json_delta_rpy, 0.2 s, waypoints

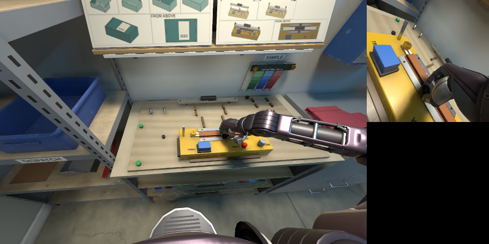R 424 -208 101, 0 1 -100, 92 39 0, 8, tips 5 24 104, 15 52 105, 6 38 53, -8 36 47, -18 35 43. Base. Camera 129 -7 545, 66 -4 -75, -7 -100 0

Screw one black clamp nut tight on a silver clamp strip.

{"arm": {"position": {"x": 0.4, "y": -2.1, "z": 0.6}, "rotation": {"roll": -0.4, "pitch": 0.1, "yaw": -2.5}, "grip": 0.00, "thumb": {"thumb_x": 20.0, "thumb_y": 33.0, "thumb_z": -16.0}, "index": {"index_x": 3.4, "index_y": -28.8, "index_z": -15.5}, "middle": {"middle_x": 0.0, "middle_y": 0.0, "middle_z": -0.1}, "ring": {"ring_x": -0.5, "ring_y": -0.5, "ring_z": 0.4}, "little": {"little_x": 0.5, "little_y": -0.7, "little_z": 0.8}}, "base": {"forward": -0.1, "left": 0.0, "turn_left": 0.0}}
